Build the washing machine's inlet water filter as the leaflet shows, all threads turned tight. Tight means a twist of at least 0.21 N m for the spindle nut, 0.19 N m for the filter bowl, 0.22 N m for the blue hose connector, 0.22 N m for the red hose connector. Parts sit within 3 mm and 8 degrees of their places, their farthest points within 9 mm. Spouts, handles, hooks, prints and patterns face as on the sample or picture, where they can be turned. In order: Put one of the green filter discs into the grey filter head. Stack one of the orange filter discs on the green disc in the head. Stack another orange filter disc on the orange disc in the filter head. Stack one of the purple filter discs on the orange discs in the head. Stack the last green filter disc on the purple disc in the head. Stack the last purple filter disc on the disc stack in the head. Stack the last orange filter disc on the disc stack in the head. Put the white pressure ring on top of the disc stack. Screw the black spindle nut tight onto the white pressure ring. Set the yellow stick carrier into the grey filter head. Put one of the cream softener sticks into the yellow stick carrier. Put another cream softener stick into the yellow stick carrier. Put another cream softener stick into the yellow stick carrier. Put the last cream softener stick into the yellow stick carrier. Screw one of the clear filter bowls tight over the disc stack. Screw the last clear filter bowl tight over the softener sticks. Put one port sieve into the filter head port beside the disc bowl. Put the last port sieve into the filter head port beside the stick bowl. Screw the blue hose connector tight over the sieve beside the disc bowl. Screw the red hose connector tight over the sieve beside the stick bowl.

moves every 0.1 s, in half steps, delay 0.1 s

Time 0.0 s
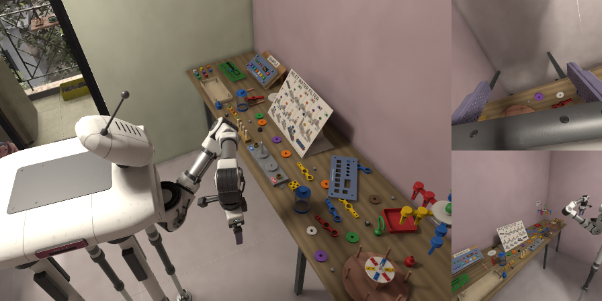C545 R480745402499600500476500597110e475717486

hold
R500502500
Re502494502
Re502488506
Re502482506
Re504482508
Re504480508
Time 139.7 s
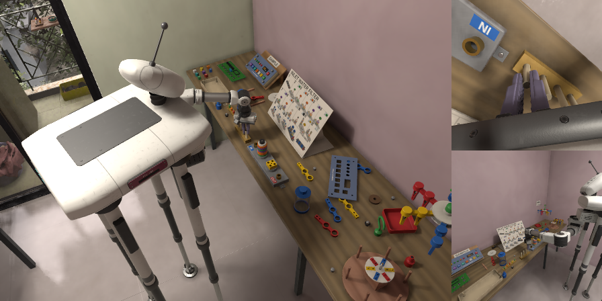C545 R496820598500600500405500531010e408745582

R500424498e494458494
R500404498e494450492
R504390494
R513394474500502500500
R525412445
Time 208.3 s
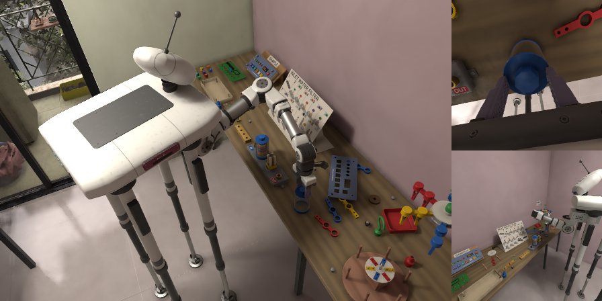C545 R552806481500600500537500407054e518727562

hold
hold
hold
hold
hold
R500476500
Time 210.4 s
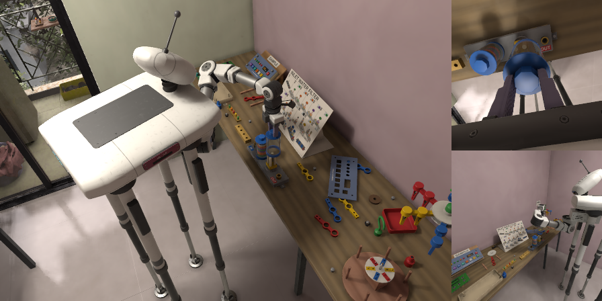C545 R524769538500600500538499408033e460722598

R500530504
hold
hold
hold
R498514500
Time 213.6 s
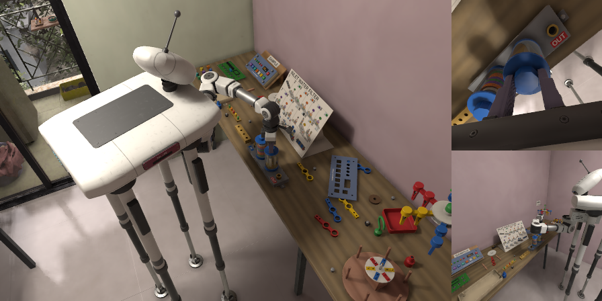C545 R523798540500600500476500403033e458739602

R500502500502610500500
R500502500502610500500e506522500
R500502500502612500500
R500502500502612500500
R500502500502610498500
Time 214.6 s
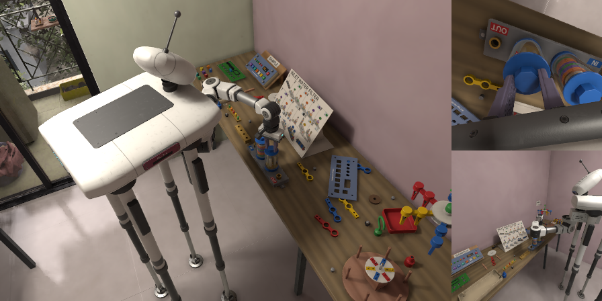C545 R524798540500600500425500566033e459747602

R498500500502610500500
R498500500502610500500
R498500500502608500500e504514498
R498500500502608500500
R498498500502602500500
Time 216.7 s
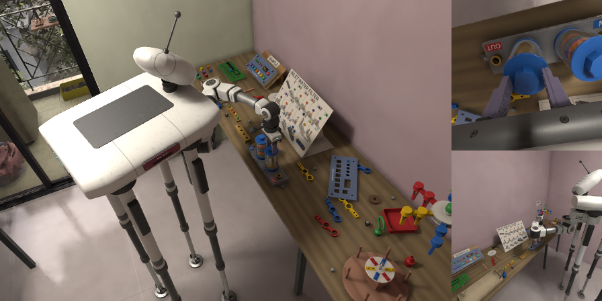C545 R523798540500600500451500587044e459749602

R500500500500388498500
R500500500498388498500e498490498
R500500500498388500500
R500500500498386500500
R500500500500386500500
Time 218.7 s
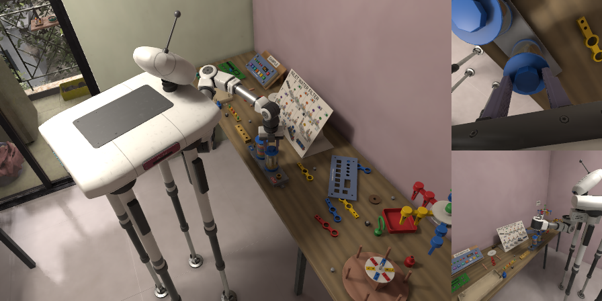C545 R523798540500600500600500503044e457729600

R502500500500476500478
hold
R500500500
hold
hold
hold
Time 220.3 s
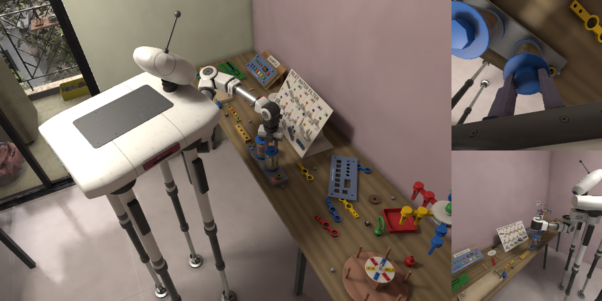C545 R524798540500600500590500457032e457731600

R500500500502612500500
R500500500502612500500
R498500500502614500500e504526502
R498500500502614500500
R500500500502612500500
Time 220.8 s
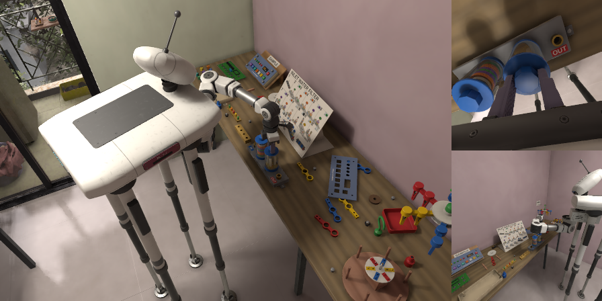C545 R524798540501600499507499400033e457737602

R500500500504612500500
R500500500504614500500
R500500500504614500500e504518502
R498500500504612500500
R500500500502612500500
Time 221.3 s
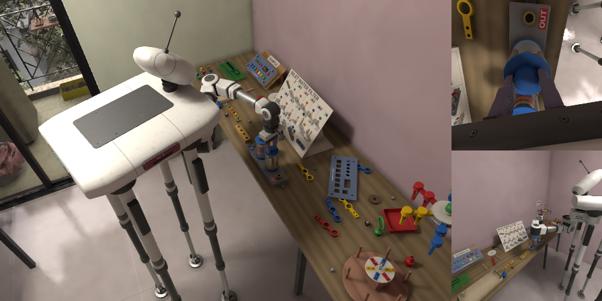C545 R524798540500600499416500445033e458742602

R500500500502614500500
R500500500502614498500
R500500500502612500500e502518502
R500500500502612500500
R500500500502612500500
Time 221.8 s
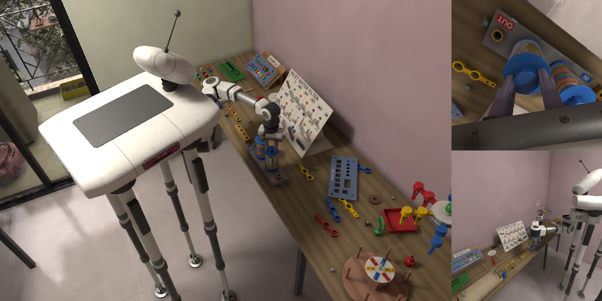C545 R523799540500600500411500546032e459747602

R500500500502612500500e500518502
R500500500502614500500
R500500500502614500500
R500500500502612500500
R500500500502612500500
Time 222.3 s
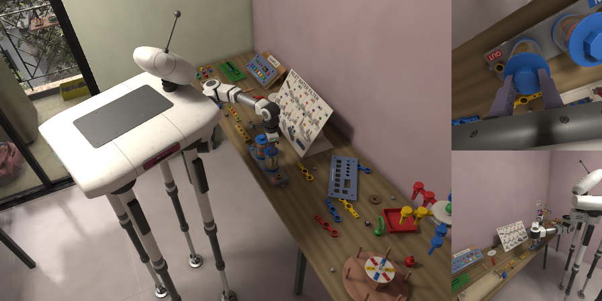C545 R523799540500600499497501600032e459751602

R500500500502606500500
R500500500502566500500
R500500500502524500500
hold
hold
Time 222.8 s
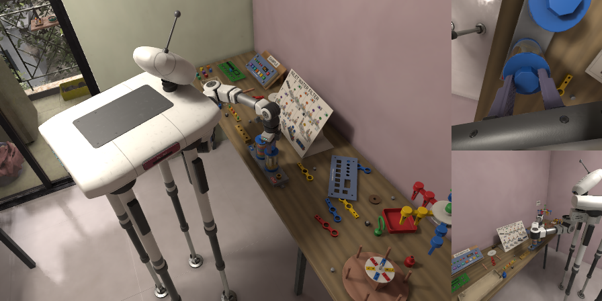C545 R523799540500600499555501584032e459752602

R500500500502500498511
hold
hold
hold
hold
hold
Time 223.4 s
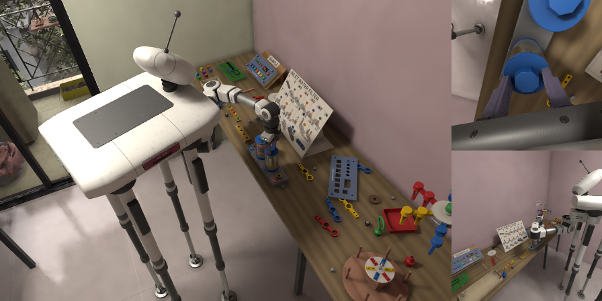C545 R523799539500600499555500584043e459752602

R500500500500492500500
R500500500500452500500e504502498
R500500500500410500500
R500500500500392500500
R500500500498388500500
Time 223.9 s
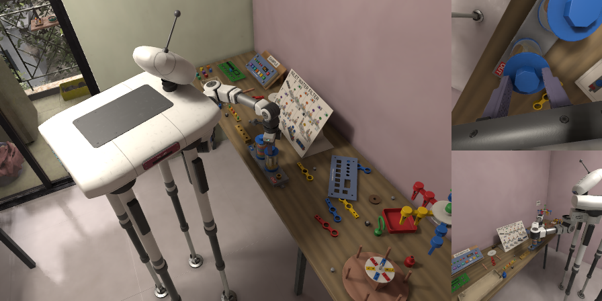C545 R524799539500600500523500597043e459751602

R500500500498388500500
R500500502498388500500
R500500500500388500500
R500500500500388500500
R500500500498388498500e498494498
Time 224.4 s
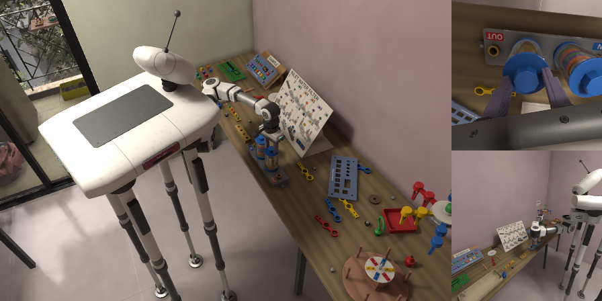C545 R523799540500600500427500568043e459748602

R500500500498386498500
R498500500498386500500
R500498500498388500500
R500500500500388500500
R500500500500388500500e500486500
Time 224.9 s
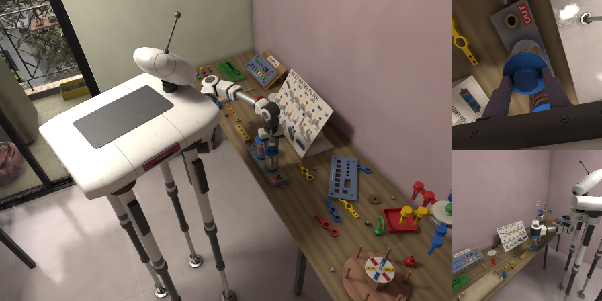C545 R523799540500600500405500470043e458744602

R500500500498388498500
R500500500498388498500
R500500500498388500500
R500500500500388500500
R500500500500388500500e502488498
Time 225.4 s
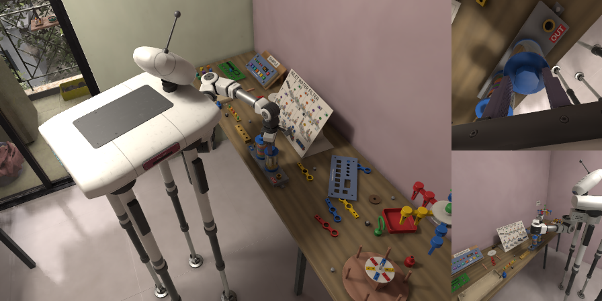C545 R523799540500600500479500402043e458740602

R500500500498388500500
R500500500498388498500
R500500500500386500500
R500500500500386500500
R500500500498388500500
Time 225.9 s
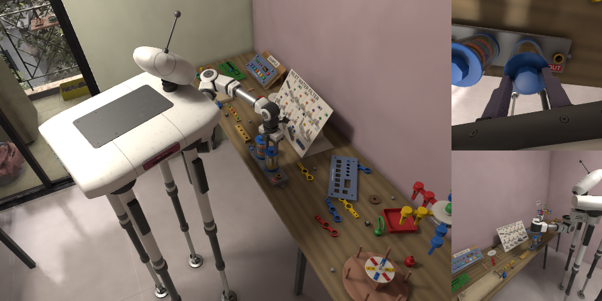C545 R523799540500600500575500434043e457735601

R500500500498388498500
R500500500500396500500
R500500500500436500500
R500500500500476500478
hold
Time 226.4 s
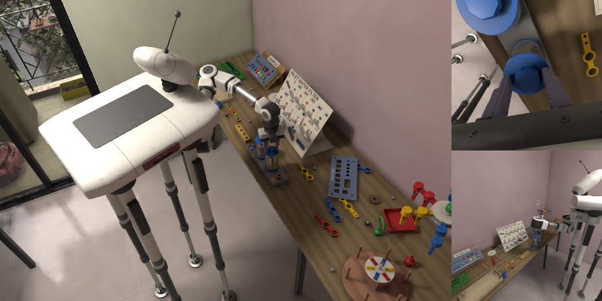C545 R523799540500600500598500519043e457728600

hold
hold
hold
hold
R500500500500508500500
R500500500500548500500e500518504
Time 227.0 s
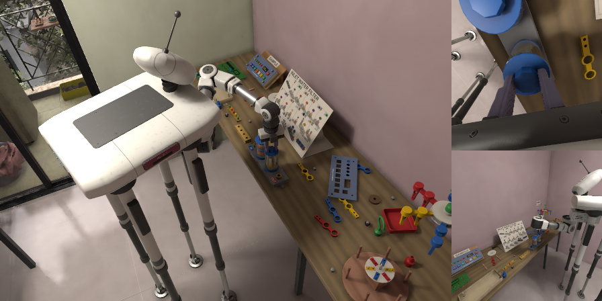C545 R523799540500600500598500521033e457728600

R500500500500590500500
R500500500500608500500
R500500500502612500500
R498500500502612500500e504526502
R498500500502612502500
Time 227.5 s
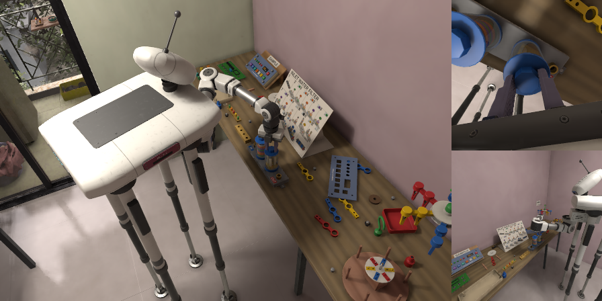C545 R524799540501600500585499447033e457733601

R498500500502612502500
R498500500502614502500
R498500500502614502500e502520504
R498500500504612500500
R498500500504612500500
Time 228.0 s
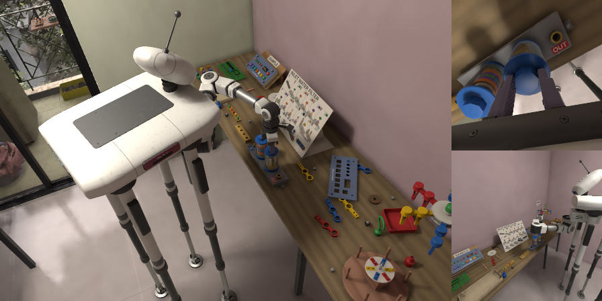C545 R524799540500600499495499400033e457740602

R498500500504612500500
R498500500504612500500e506518500
R498500502504614500500
R498500502504614500500
R498500502504612500500
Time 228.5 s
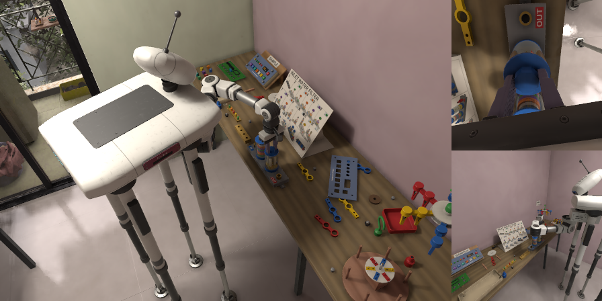C545 R524799539500600499411500455033e458744602

R500500502504612500500
R500500502502612500500e500516502
R500500502502612500500
R500500502502612500500
R500500502502612500500
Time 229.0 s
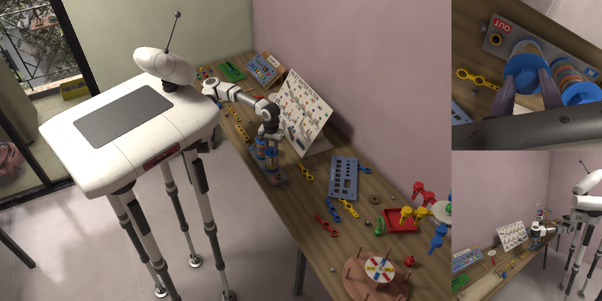C545 R523799539500600499417500555033e459748602

R500500502502614500500
R500500500502614500500e500514502
R500500500502612498500
R500500500502612498500
R500500500502604500500
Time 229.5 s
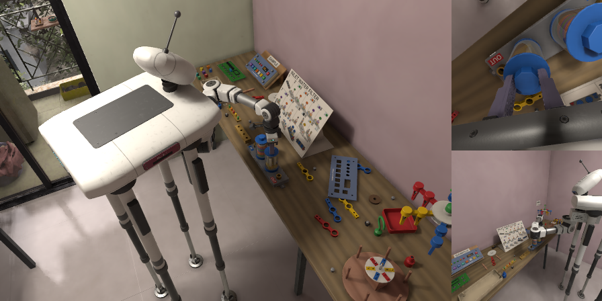C545 R523799540500600499507501600033e459751602

R500500500502566500500
R500500500502524498500
hold
hold
R500500500502500500511
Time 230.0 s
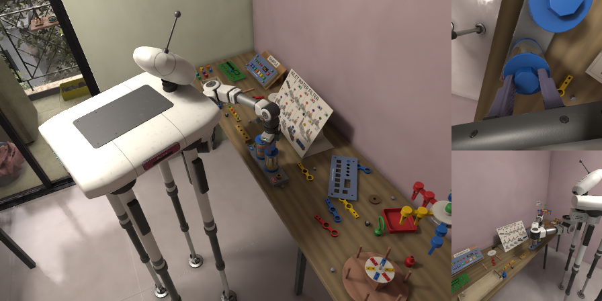C545 R523799540500600499555501584033e459752602

hold
hold
hold
hold
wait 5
R500500500500474500500
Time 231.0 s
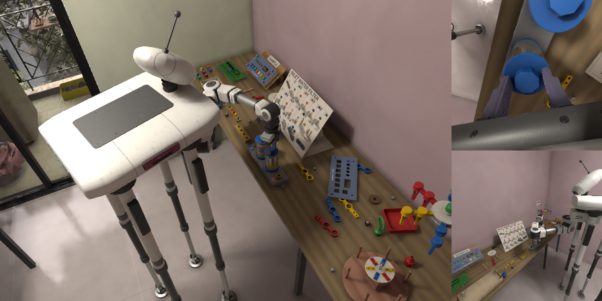C545 R523799540500600500555500584044e459752602

R500500500500430500500e498500502
R500500500500398498500
R500500500500388500500
R500498500498386500500
R500500500498386500500e500494500
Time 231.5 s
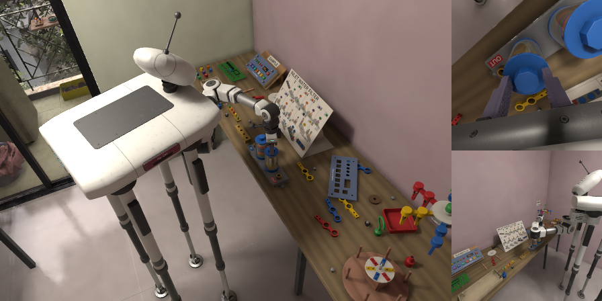C545 R523799540500600500492500600044e459750602

R500500500500386500500
R500500500500386500500
R500500500498386498500
R500500500498386498500
R500500500498386500500
